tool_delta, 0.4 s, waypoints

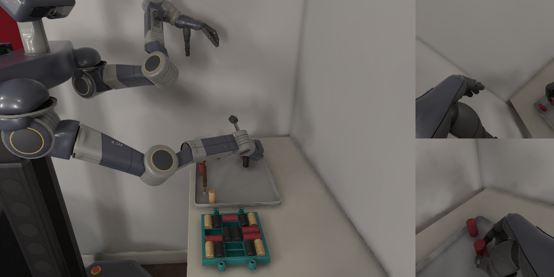R 138 578 1011, -29 74 60, 91 0 43, 7, tips 15 32 124, 16 64 125, 7 43 67, -9 40 59, -21 39 54. L -27 184 1132, 31 95 10, -95 30 8, 96, tips 15 12 123, 21 -106 124, 4 -106 125, -13 -107 122, -28 -104 102. Base. Camera 1471, -1 45 89, 100 2 0

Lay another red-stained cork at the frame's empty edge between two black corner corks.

R504499496500500500493t501506499i500494498m500500497r499502498l500501499 L500500500499499500500 B500500500
